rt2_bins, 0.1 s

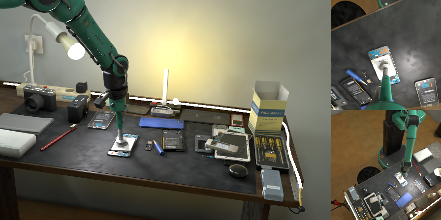R 488 -316 13, 6 -7 -100, 24 97 -5, 0. Camera -601 -605 646, 90 13 -41, 16 -99 5

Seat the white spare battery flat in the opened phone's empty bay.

0 128 128 127 128 128 128 255
